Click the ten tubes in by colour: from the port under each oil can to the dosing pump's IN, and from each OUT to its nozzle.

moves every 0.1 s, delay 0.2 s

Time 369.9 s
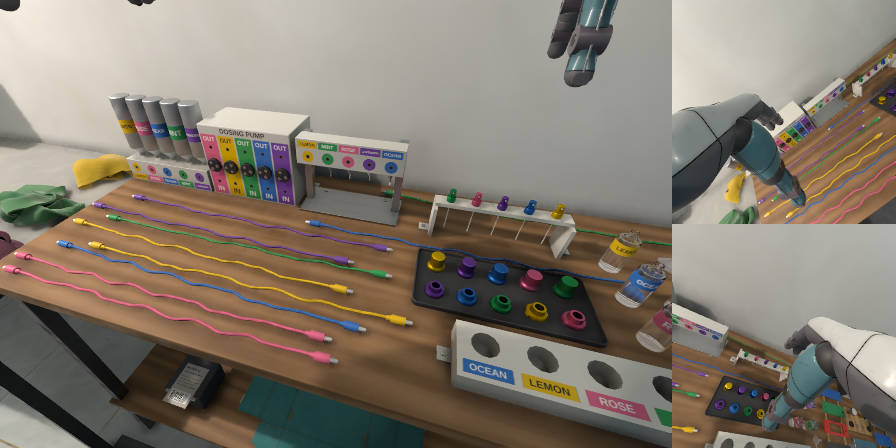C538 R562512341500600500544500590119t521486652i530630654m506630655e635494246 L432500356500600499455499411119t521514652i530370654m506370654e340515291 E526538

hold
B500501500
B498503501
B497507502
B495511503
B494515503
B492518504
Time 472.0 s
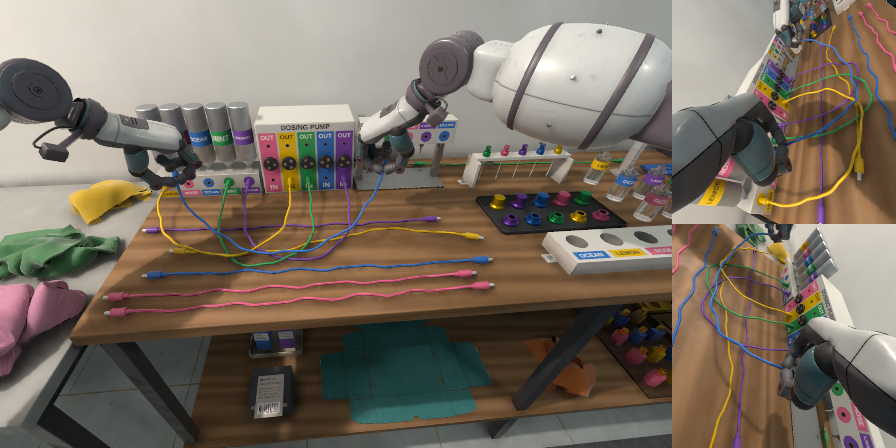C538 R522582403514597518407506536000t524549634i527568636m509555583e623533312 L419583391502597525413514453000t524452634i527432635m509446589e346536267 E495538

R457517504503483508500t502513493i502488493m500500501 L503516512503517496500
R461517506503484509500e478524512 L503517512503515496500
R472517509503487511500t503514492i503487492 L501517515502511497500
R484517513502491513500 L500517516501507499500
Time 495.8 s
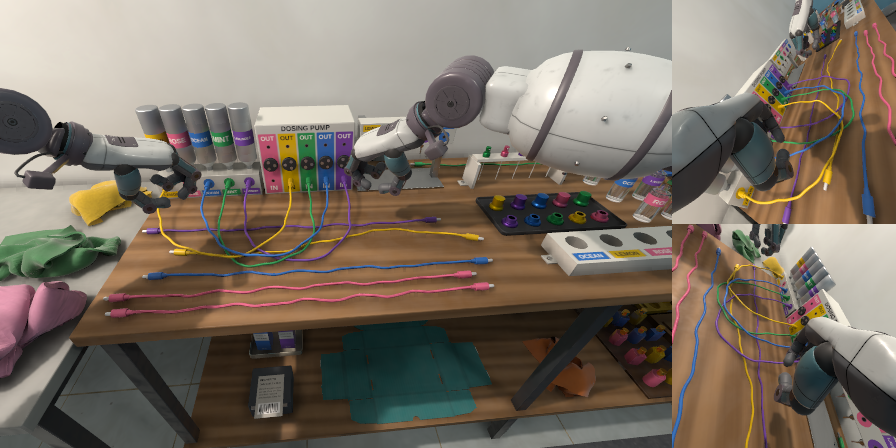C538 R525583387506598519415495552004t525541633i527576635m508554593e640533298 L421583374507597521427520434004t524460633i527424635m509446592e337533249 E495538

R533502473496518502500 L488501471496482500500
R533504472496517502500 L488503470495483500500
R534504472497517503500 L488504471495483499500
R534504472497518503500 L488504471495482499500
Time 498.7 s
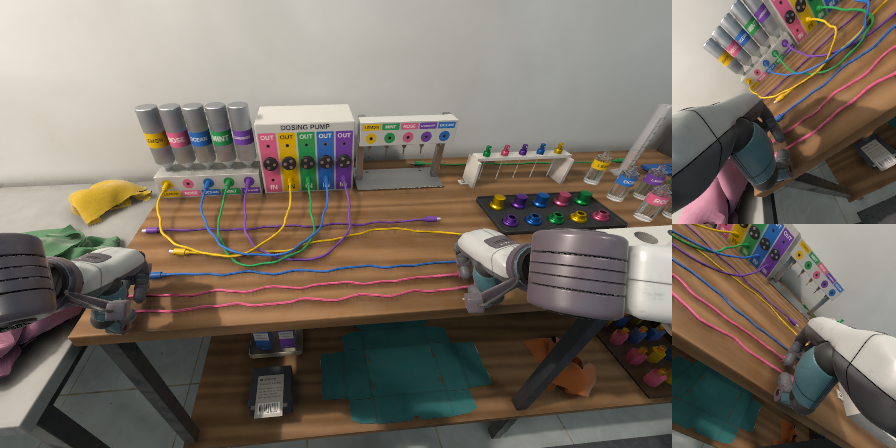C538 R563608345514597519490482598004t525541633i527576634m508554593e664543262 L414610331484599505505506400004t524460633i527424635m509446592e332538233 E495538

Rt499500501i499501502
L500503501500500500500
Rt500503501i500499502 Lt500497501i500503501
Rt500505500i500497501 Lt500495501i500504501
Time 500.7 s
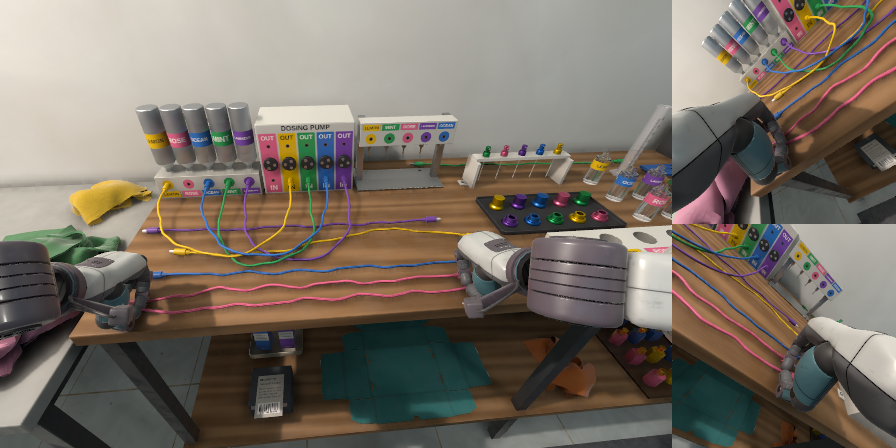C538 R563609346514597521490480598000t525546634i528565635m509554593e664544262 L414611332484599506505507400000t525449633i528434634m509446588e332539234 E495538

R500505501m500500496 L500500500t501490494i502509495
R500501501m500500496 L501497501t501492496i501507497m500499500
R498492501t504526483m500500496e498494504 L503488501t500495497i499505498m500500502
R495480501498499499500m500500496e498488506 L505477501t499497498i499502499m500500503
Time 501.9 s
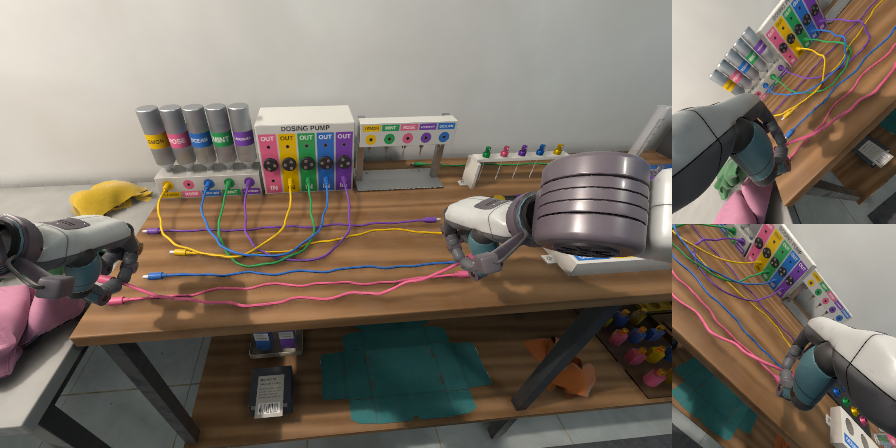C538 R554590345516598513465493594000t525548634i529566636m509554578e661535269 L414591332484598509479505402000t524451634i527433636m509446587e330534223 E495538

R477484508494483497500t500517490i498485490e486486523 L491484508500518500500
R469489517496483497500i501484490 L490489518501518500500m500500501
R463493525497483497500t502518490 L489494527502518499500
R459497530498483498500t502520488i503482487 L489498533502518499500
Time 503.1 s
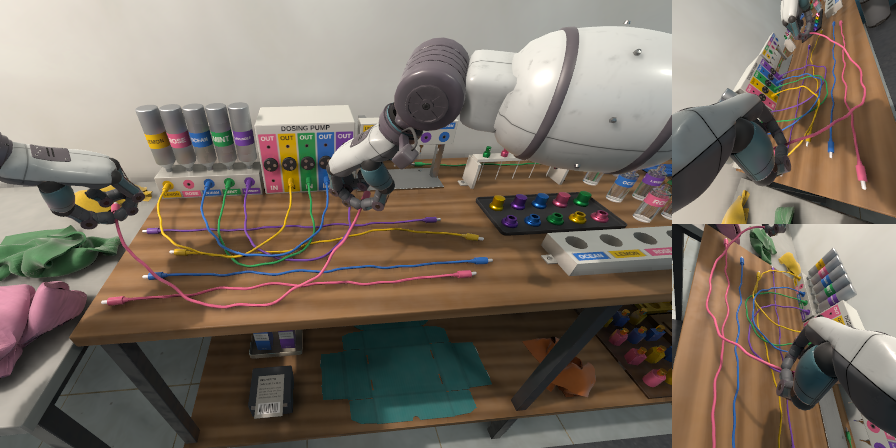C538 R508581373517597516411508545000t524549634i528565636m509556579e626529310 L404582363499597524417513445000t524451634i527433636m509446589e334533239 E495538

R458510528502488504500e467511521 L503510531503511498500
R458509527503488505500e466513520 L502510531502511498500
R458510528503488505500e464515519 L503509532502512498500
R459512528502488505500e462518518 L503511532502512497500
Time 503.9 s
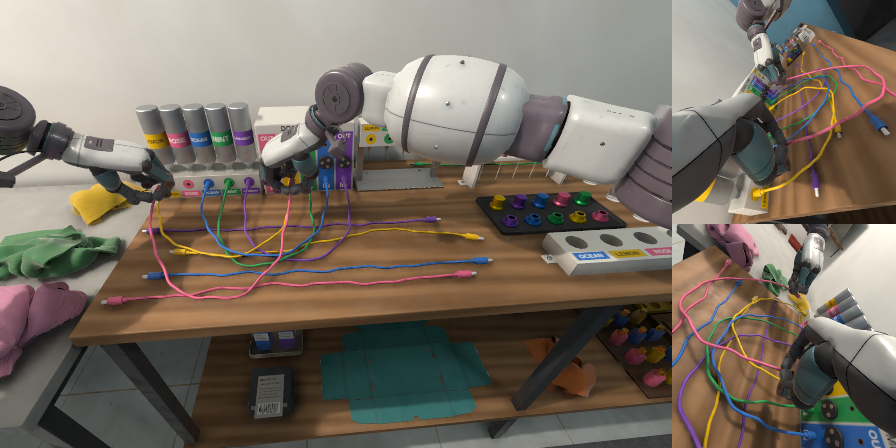C538 R472589397498597523401496510000t524549634i528565636m509556579e594541327 L407590390516595527405522478000t524451634i527433636m509446589e346541267 E495538

R493515519502495512500 L500513520
R499511514502497511500 L500511513e509502513
R501507507501498508500 L500505507
R501503502t504526483i505476482 L499501502
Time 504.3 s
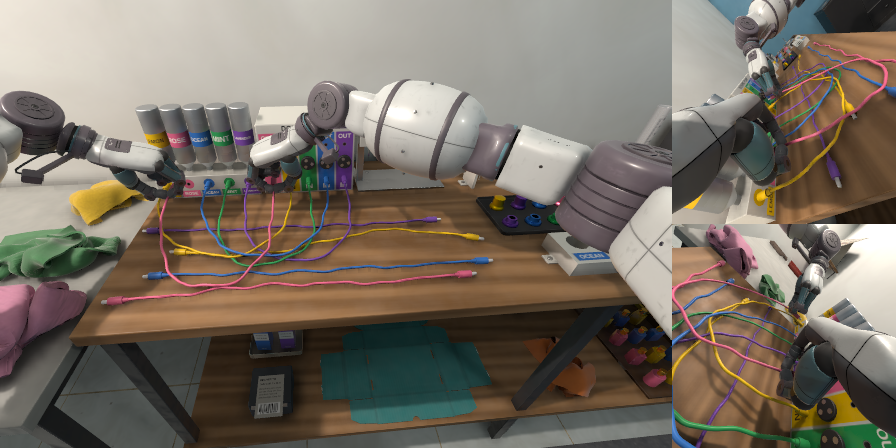C538 R464595406482595525402481500000t524549634i528565636m509556579e589553327 L407596400519594527404524486000t524451634i527433636m509446589e353544277 E495538

Rt504522486i505479485m500501498
Rt503519489i504482488m500501497 Lm500500499
Rt502515491i503486491
Rt502514492i503487492m501500500
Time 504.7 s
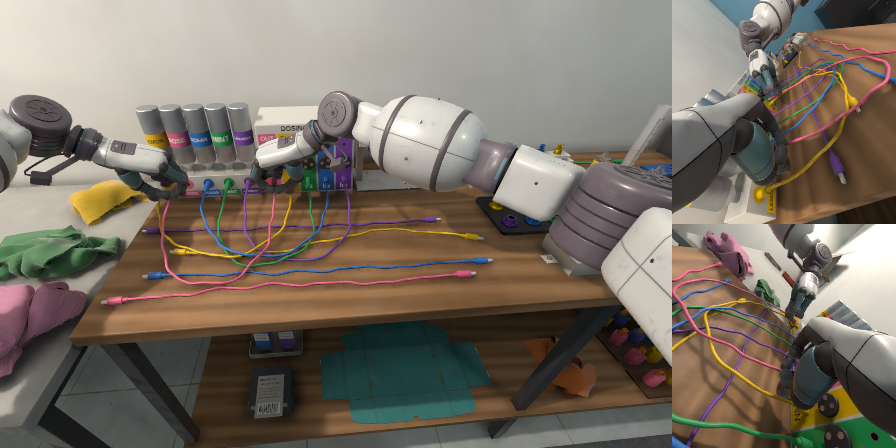C538 R464596407477594525403476498000t524549634i528565636m509556578e589556327 L407597402519594527404523485000t524451634i527433636m509446589e353544278 E495538

Rm500500501
R500500500m500499502 L500500500500501500500
hold
hold
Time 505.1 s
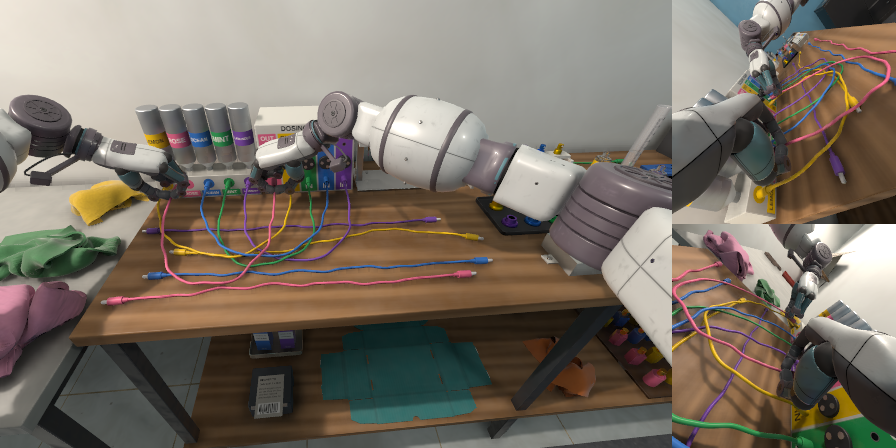C538 R464596407477594525403477498000t524549635i528565636m509557577e589556327 L407597401519594527404523485000t524451634i527433636m509446588e353544278 E495538

R498503502499502497500 L502502504498498504500
R495505504498504493500 L504505507497497508500
R494505504497504491500t502515491i503485491 L506506509497497510500
R495506504497505491500 L504507509497497511500
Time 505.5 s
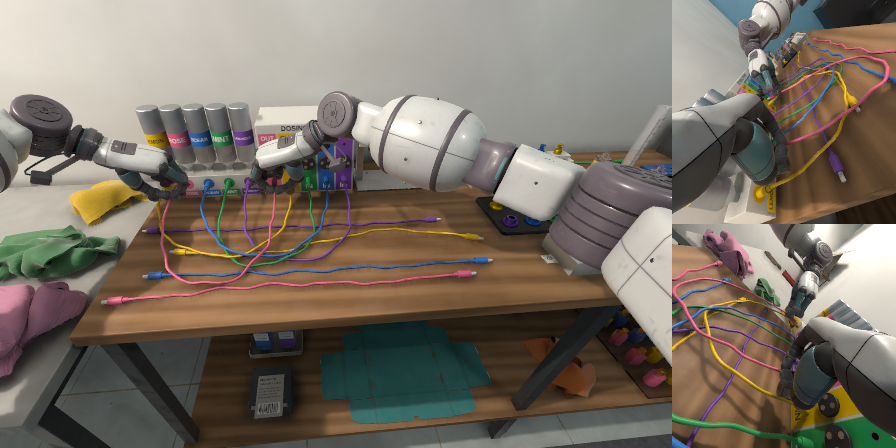C538 R463597408480595524402479500000t524548635i528565636m509556578e587554328 L407597403515595526403520484000t524451634i527433636m509446588e355542280 E495538

R494506504497505492500t503518489i504483488m500500501e483482506 L503507510497497510500
R495506505497505492500t503521487i504481486e481484506 L502508510497497508500
R495506508497505490500t504523485i505479484 L500506509498498505500
R496508510497505490500 L500503508
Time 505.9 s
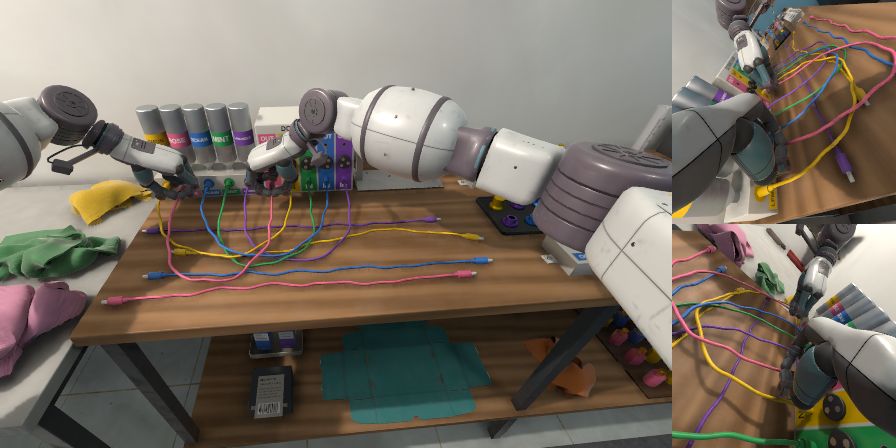C538 R461599410494598521401492508000t524549635i528565636m509556578e579547331 L408601406500598522402505480000t524451634i527433636m509446588e359539285 E495538

R497506509498503494500t503519488i504482487m500501499 L499502506
R499504507t503518489i504483489 L499501505
R500501506t502515491i503486491 L500499505
R500499506t502514491i503487491 L501499504
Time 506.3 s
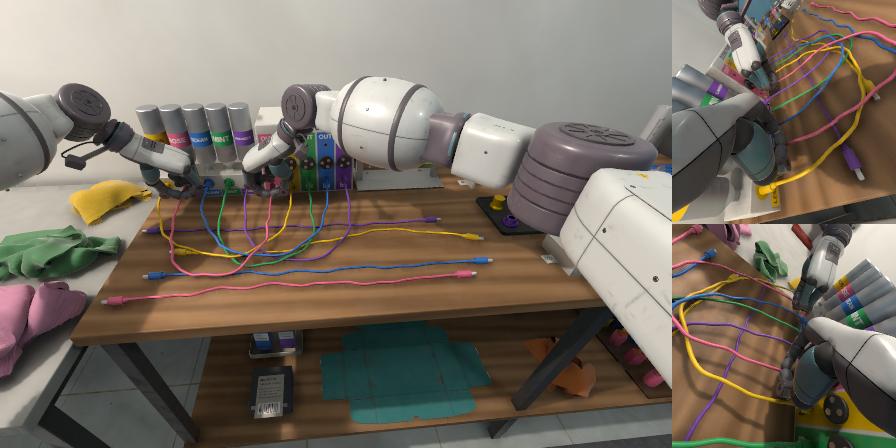C538 R461603413505598516401503513000t524549634i528565636m509556578e571545332 L408602409497598520402502478000t524451634i527433636m509446588e362539288 E495538

R499499505m500499500 L500500503
R499500504 L499500503
R499501503t502514492
R500500503
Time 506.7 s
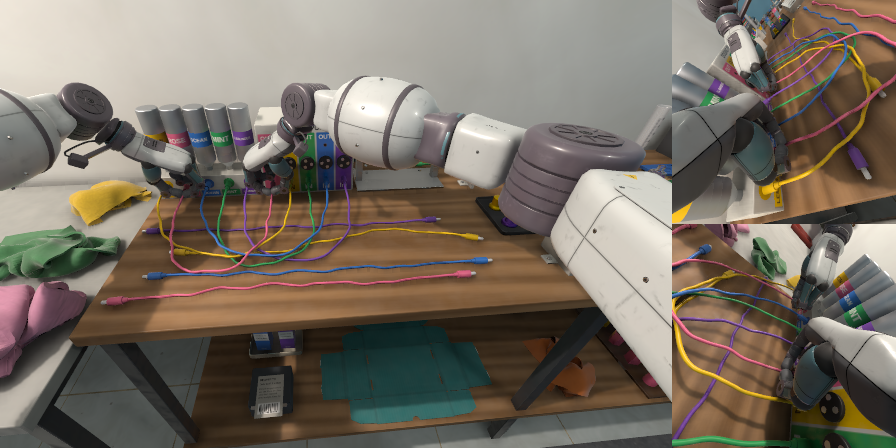C538 R460602415505598517401503513000t524548634i528565636m509556578e569545333 L408602411497598521402502478000t524451634i528433636m509446588e363539289 E495538

Rm500500501
Rt503517490i504484490 Lm500500501
Rt503520488i504482487
Rt504522486i505480485
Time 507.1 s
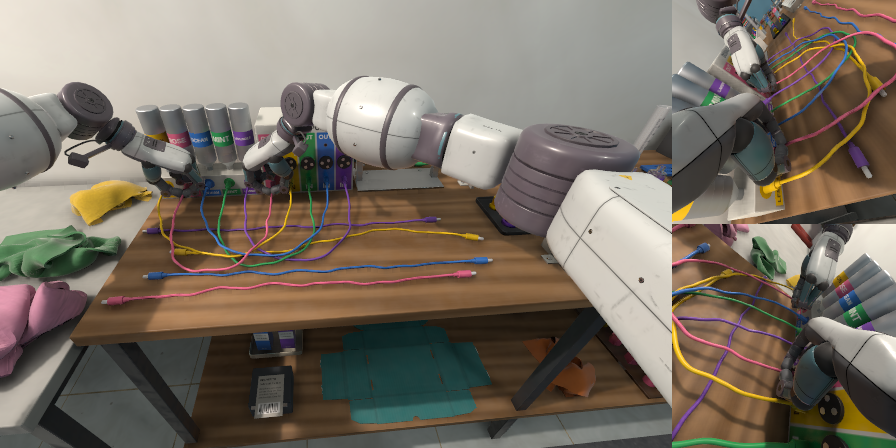C538 R460602416505598517401503513000t524548634i528565636m509556578e568546333 L408602411497598521402502478000t524451634i528433636m509446588e363539289 E495538

Rt504524484i505478483
Rt505527482i506476481
Rt505528481i506475480
hold
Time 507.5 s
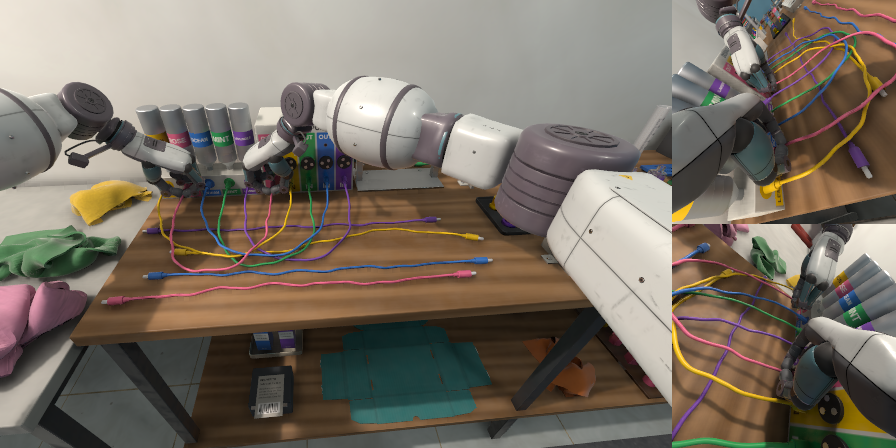C538 R460602416505598517401503513000t524549634i528565636m509556579e568546333 L408602411497598521402502478000t524451634i528433636m509446589e363539289 E495538

R501500503 L500501502
R501501504 L500501503
R501501505 L499501504
R501500506 L499501505e504497505
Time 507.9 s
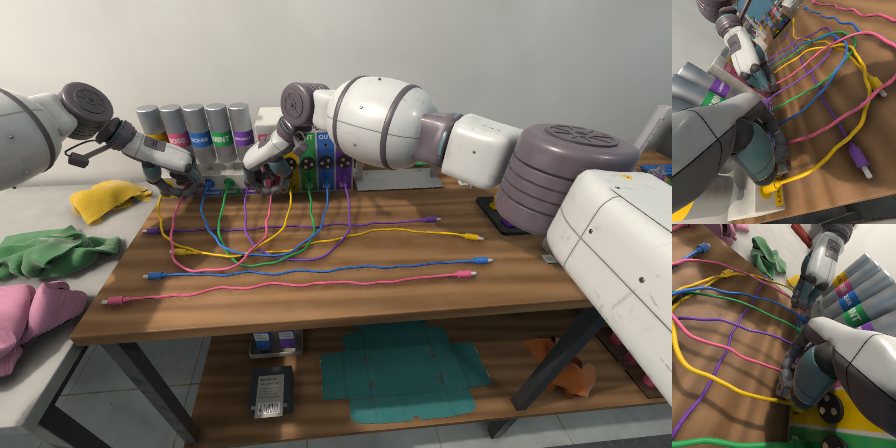C538 R460602416505598517401503513000t524549634i528565636m509556579e568546333 L408602411497598521402502478000t524451634i528433636m509446589e363540290 E495538

R501500506 L500501505
hold
hold
hold
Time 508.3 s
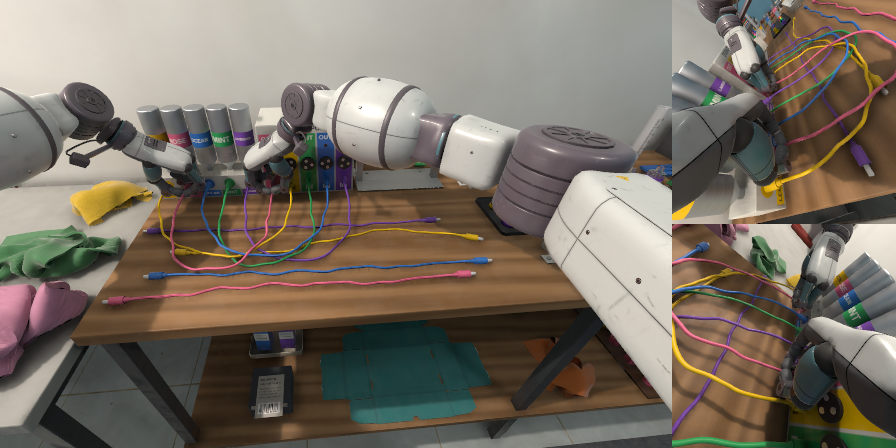C538 R460603417505598517401503513000t524549634i528565636m509556579e567546333 L408602412497598521402502479000t524451634i528433635m509446589e364539291 E495538

R501499505501499498500 L500501504500501501500
R501498507503498497500t504525483i505477482 L500501506500502502500
R500497508503497497500t504523485i505479484 L500501508499503502500
R501497509503496497500t503522486i504480485 L499501510499503501500
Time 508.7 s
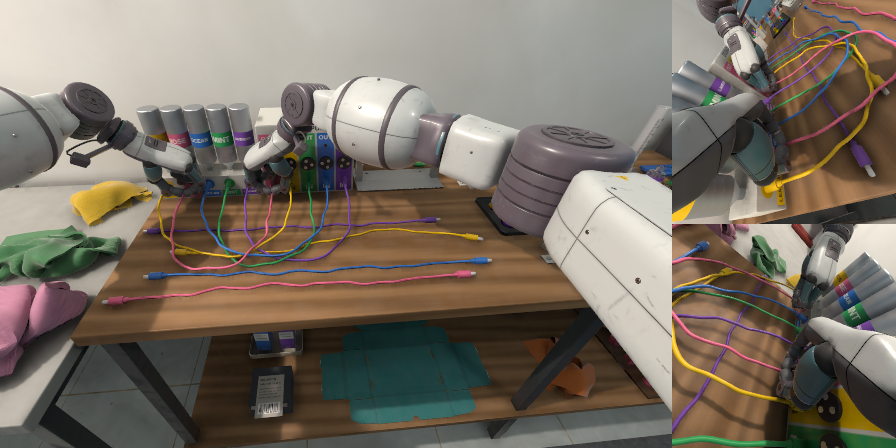C538 R460602417507598518401505512000t524549634i528565636m509556579e567545333 L408602413496598521402501480000t524451634i528433635m509446589e365539291 E495538

R501498512504496498500t503521487i504481486 L499501512499503501500
R502499514504496499500i504481487 L498502513500503501500
R502500516503496499500t503520487 L500502512500502501500
R502501514502497499500t503520488i504482488 L499501512500501501500
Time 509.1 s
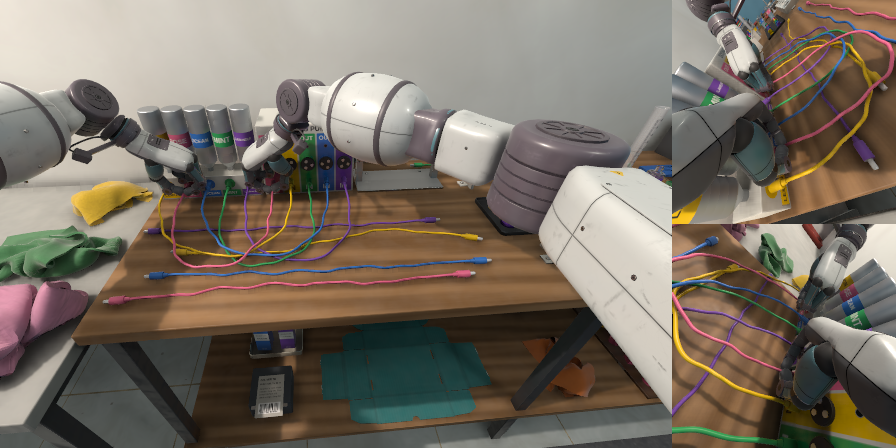C538 R460601419509597524400507506000t525548634i528565636m509556579e565545334 L408602415496598520401499484000t524452634i528434635m509446589e368539295 E495538

L499501512
R502501514502500500500
Rt503520488i504483488
hold
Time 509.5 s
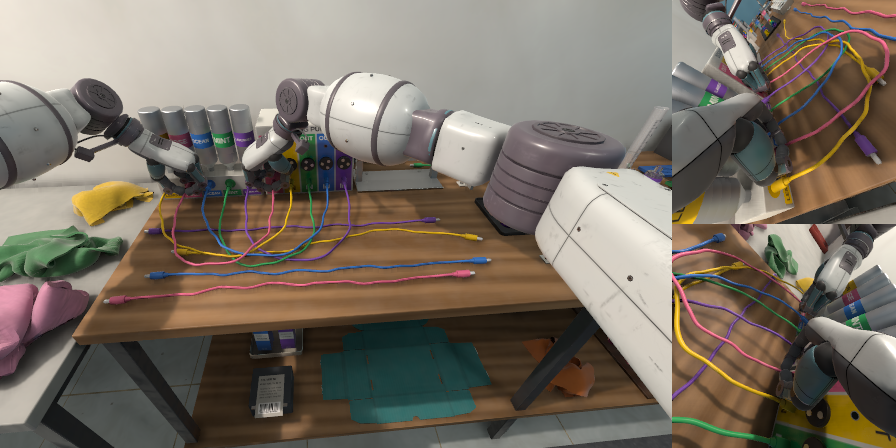C538 R460601420509596526400508502000t524548634i528564636m509556579e565545334 L408602416495598521401498486000t526452634i527433636m509446589e369540297 E495538

R503501515500501500500
R503502513 L500503508t498493497i501507496m500500499
R503502512 L499503509
R502502511 L500502509t498491497m500500498
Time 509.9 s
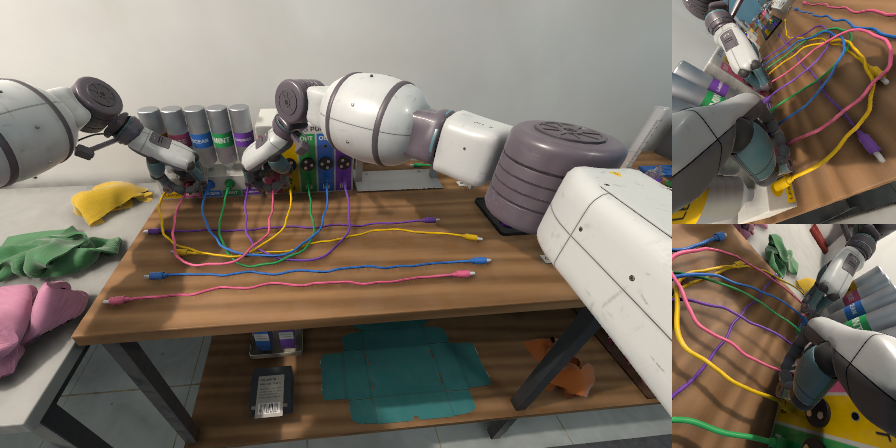C538 R460601420509596527400509502000t525547634i528564636m509556579e565545334 L408602417495598521401498486000t527452634i527432637m509446589e370539297 E495538

R501501511 L500502509500500500500t499491496i502508495
R501502511e496496501
R501503510t502520489i503484489 L500503509i502509495m500500499
R500502506t501514492i502490492m500499503 L501502504t497494497i500505497m500500501
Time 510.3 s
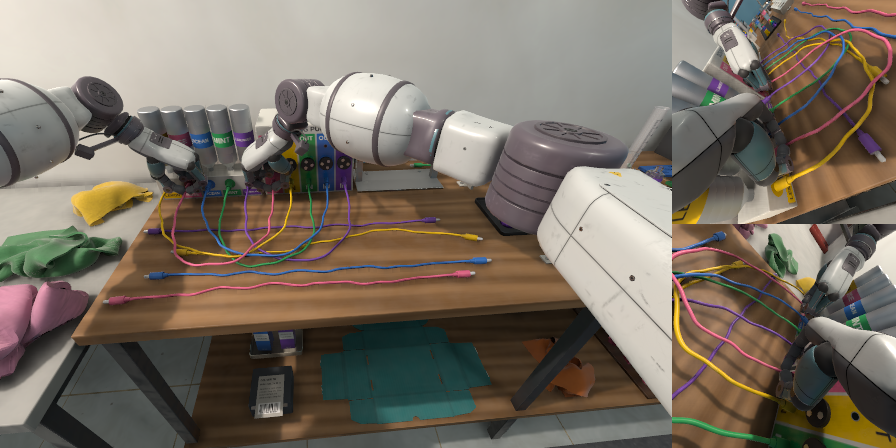C538 R460601419509596527400508503000t525547634i528564636m509556579e565544334 L408602417495598521401498487000t527452634i528432636m509446587e370539297 E495538

R500501502t500503496i500502497m500500507 L501501500t497501498i500498498m500500504
R499501499t499495499i498509499m500497511 L501501499t497505499i499494499m499500506
R499501498t498494499i497510500m500499511 L501501498t497506500i499493499
R500500498t499493501i498510502m500500507 L501500496t498505501
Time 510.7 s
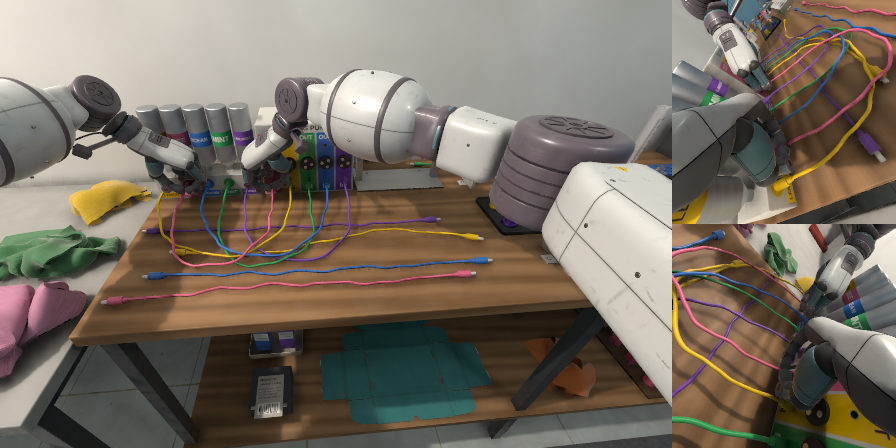C538 R460601418509596527400508503000t525547632i529567634m509555585e566543333 L408602415495598521401498486000t526454633i528430635m509446590e369539295 E495538

R500500497t500496501i499504501 L501499493m500500501e494496494
R500498495t500499500 L501498491t500501500e492495492
R500495493t500501500 L500495490i500500501e491495491
R501489490i500499500 L501489488t500499500e490494490
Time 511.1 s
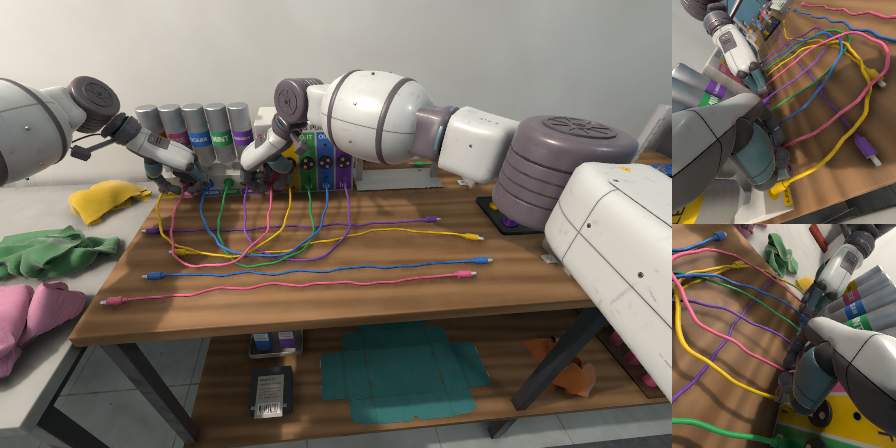C538 R460601417509596527400508503004t524540633i527576635m509554592e567543333 L408601412495598521401498486003t524459633i527425635m508446593e366538292 E495538

R502483488t500499500i500501500 L501482487t500501500i500499500e489491489
R502475484t500499500 L502475484e487487485
R503472481 L503472481
R507480486499502501500 L506477486499499499500
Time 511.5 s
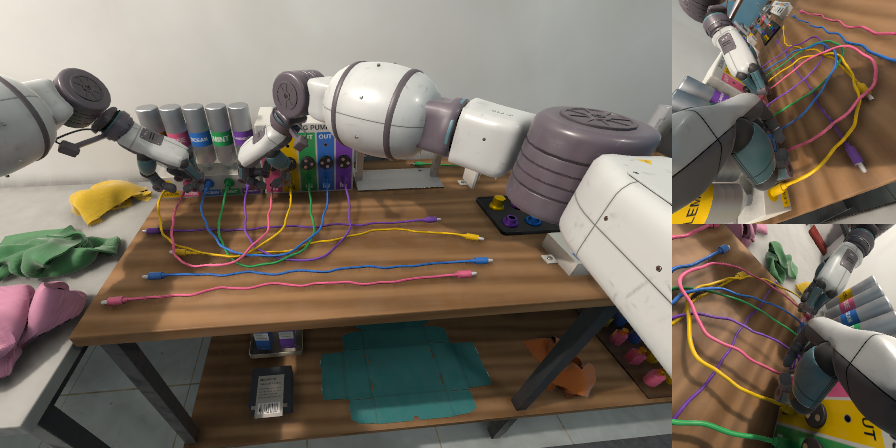C538 R460594412509596527400508503004t524541633i527576635m509554592e572539332 L409595407495598521401498486004t524459633i527424635m508446593e361534287 E495538

R514491492499506501500 L510487491499496499500
R524498496499510502500e529492494 L519489494499493499500
R534497494498514502500 L527485492498491498500
R540495491498516503500 L532480488498490498500e496484493
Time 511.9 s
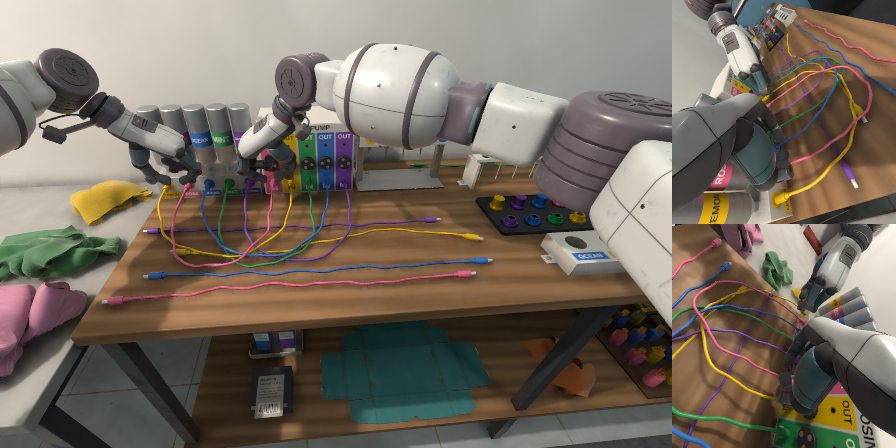C538 R466588407509596526401507511005t524540633i527577635m509554592e581535330 L413587402494598520402498481005t524460633i527424635m508446593e358530283 E495538

R542493490499517503500 L533479486499489498500
R543495490499518503500 L533479486499489498500
R542496490498518503500e541492483 L533481487498489498500
R542496491498517503500e539492482 L533481488498489498500
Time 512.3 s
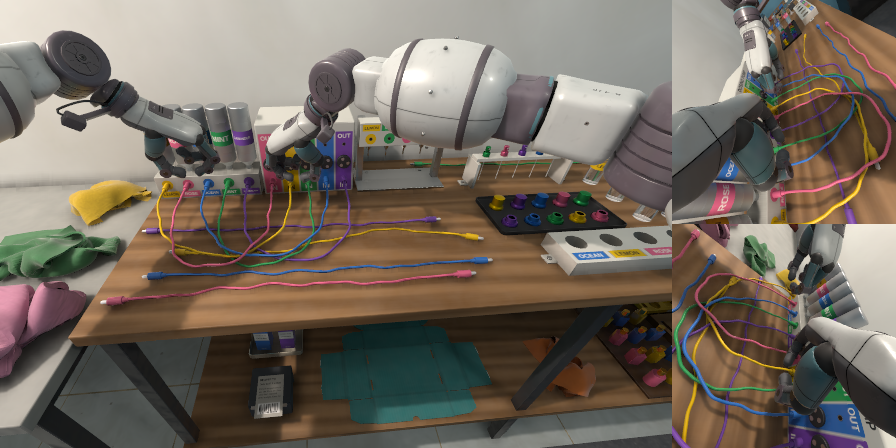C538 R484586403511597522407503535005t524540633i527577635m509554592e599532325 L427579397494598517406500465005t524460633i527424635m508446593e356524281 E495538

R542494491499517503500e537492481 L533480488499488498500
R542495491499518503500e536496480 L533480487499488498500
R542494491498518503500e533496480 L534480487498489498500
R542496491498517503500e532496479 L534483487498489498500
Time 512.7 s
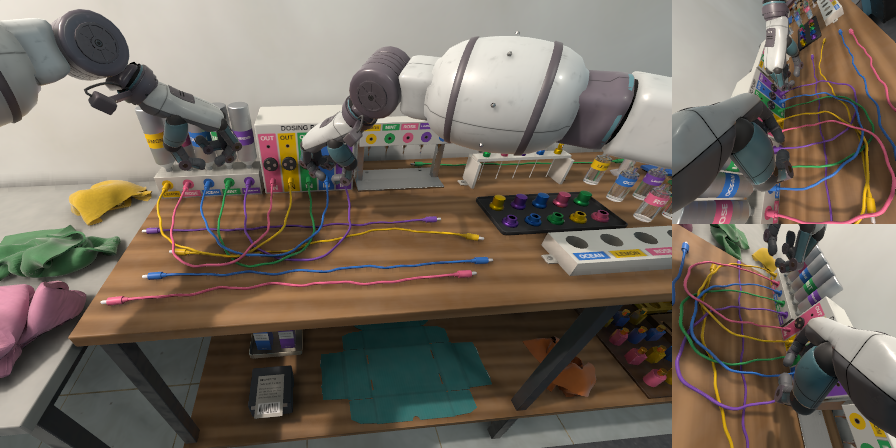C538 R502584399511598517419499558005t524540633i527577635m509554592e616529317 L441570391494599513414501449005t524460633i527424635m508446593e357516280 E495538

R543497491499517502500 L534485488498489498500
R544500490499518502500 L534491487498489498500
R544502489498518503500 L535495487499488498500e511480505
R544503489498517503500 L535499487499488498500
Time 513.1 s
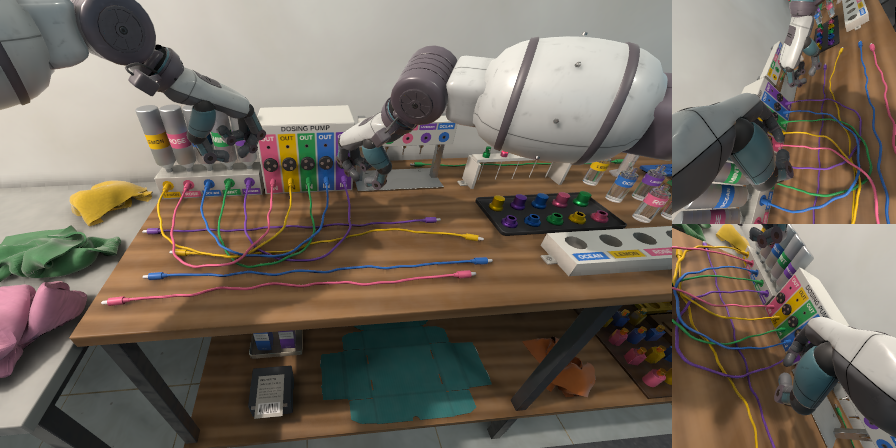C538 R520583395511599512437497577005t524540633i527577635m509554592e629529307 L455565385494599509423501436005t524460633i527424635m508446593e361509282 E495538

R545503489498517502500e526501476 L536499487499489498500
R545503490499518502500e527500474 L535500487498489498500
R544503490499518503500e525502474 L536500486498488498500e518483511
R545505489498517503500e524504474 L535501486498488499500e520482512
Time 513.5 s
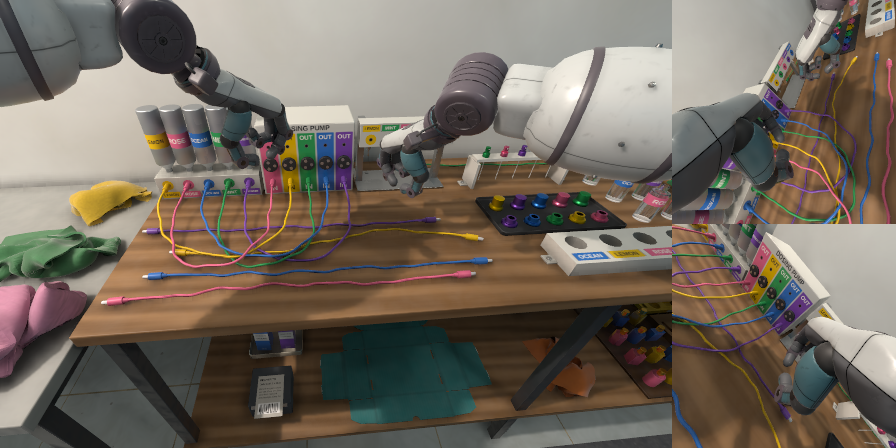C538 R539584390509599508459496591005t524540633i527577635m509554592e641530296 L470564379495600506436502424005t524460633i527424635m508446593e366501285 E495538

R545503489498517502500e523502473 L536498487499489499500
R545505488498518502500e521503474 L536501486499489498500e519500517
R544504490499518502500e519503474 L535500487499488498500e519503518
R543506491499517502500e518504475 L533500488499488498500e522497517
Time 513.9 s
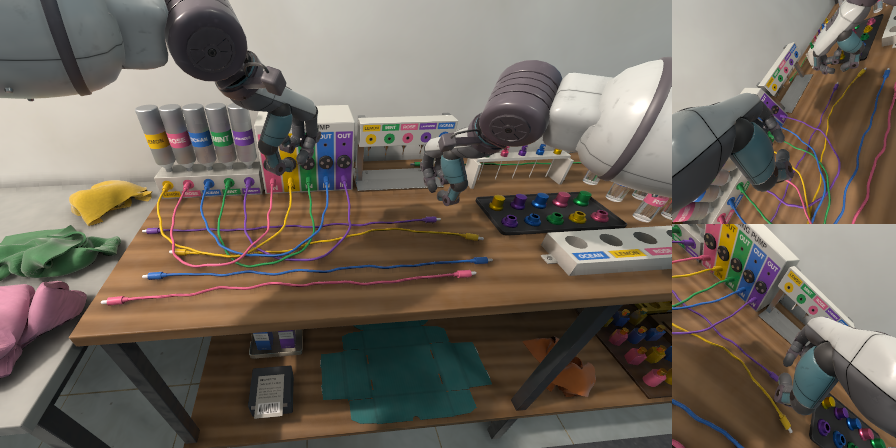C538 R558585385505600504484497599005t524540633i527577635m509554592e651531284 L486564373496600503450501414005t524460633i527424635m508446593e375496291 E495538

R541509490498517502500e515504477 L533501487498489498500e525491515
R536512491498517503500 L529500488498489498500e523489512
R530515493499516502500 L524500491499490499500
R521514495499512501500 L516500494499492499500
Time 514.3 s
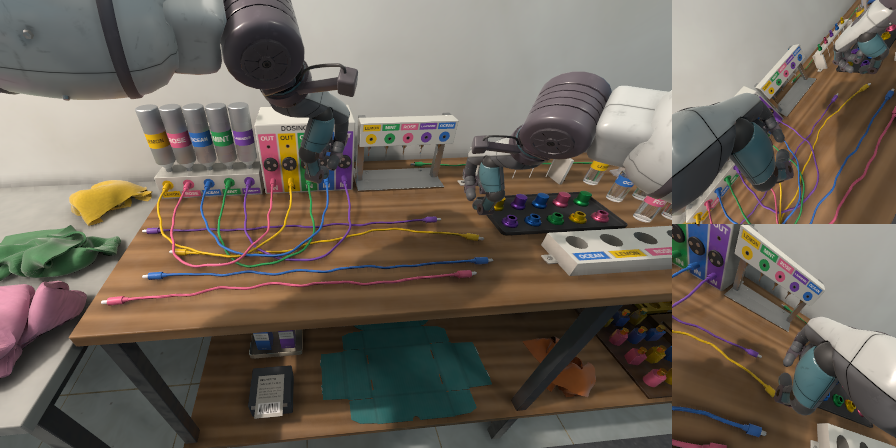C538 R576589381501600501510499600005t524540633i527577635m509554592e658533274 L499564368499600501465500406005t524460633i527424635m508446593e384493297 E495538

R513510496499507501500 L510501496499495499500
R505505498500503500500 L505500498
R501501500
hold
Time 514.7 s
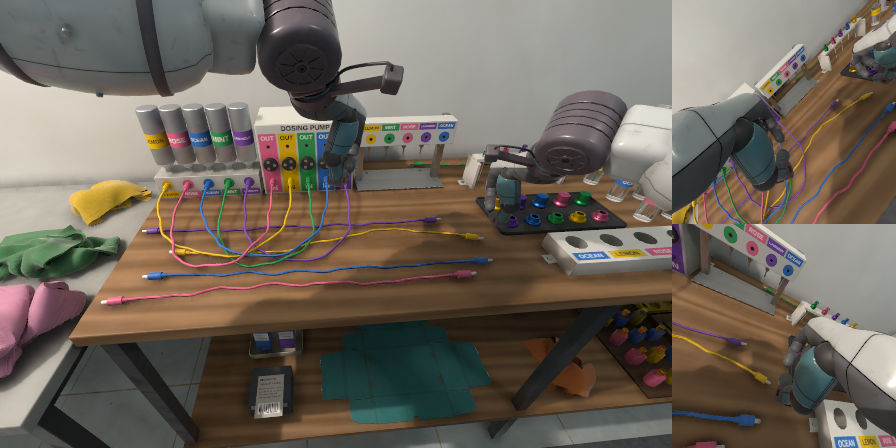C538 R582594379499600500522500598005t524540633i527577635m509554592e660535271 L505564366500600499473500404005t524460633i527424635m508446593e389492299 E495538

R500499500500500500500
hold
R500500500
R498501501
R492506502499502497500
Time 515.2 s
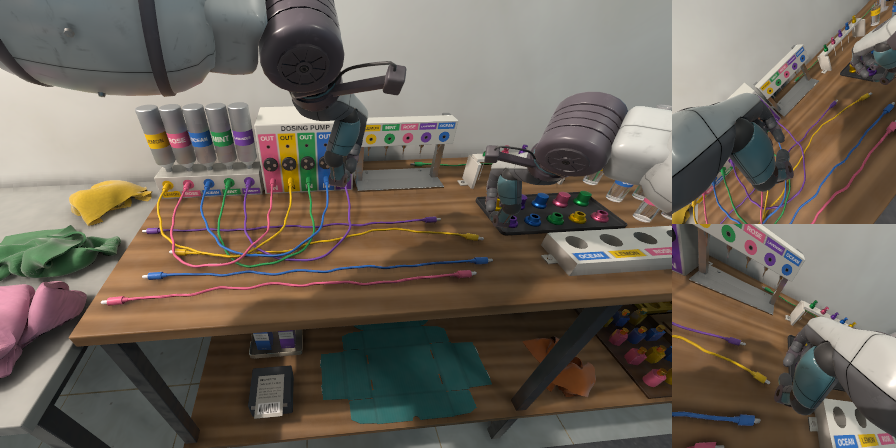C538 R582593379500600500522500597005t524540633i527577635m509554592e660535271 L505564366500600500473500404005t524460633i527424635m508446593e390492300 E495538

R486513503498503495500
R479520504498504492500
R476523506498505491500e476501536
R478523505498504492500
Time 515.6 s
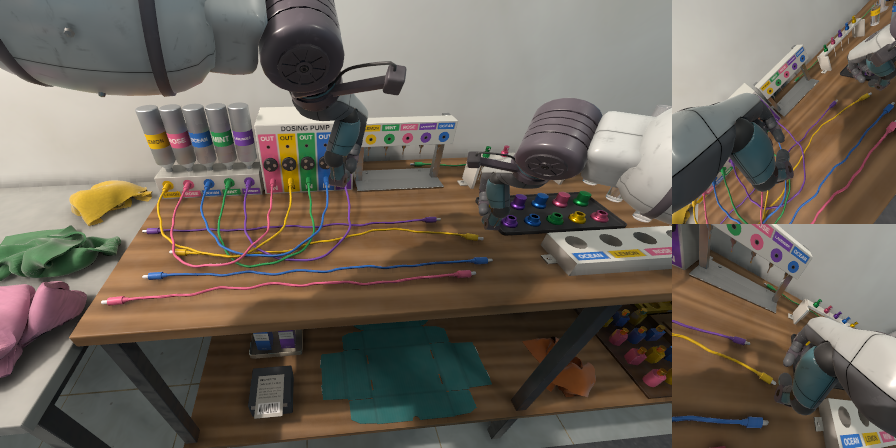C538 R577598380506600498526500597005t524540633i527577635m509554592e655536279 L505564366500600500473500404005t524460633i527424635m508446593e390492300 E495538

R484521503499503494500
R492519501
R498514500500501499500
R501510500
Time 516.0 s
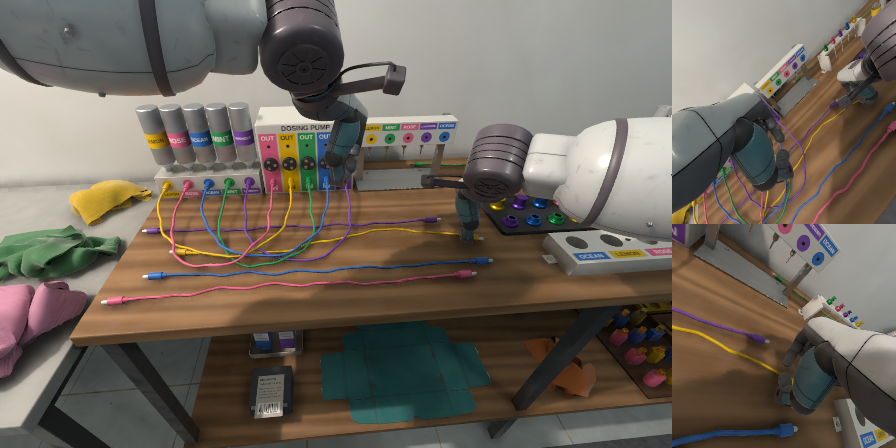C538 R571607381515599496530500595005t524540633i527577635m509554592e648538289 L505564366500600500473500404005t524460633i527424635m508446593e390492299 E495538

R500507500
hold
hold
R500503500t500502500i499499501
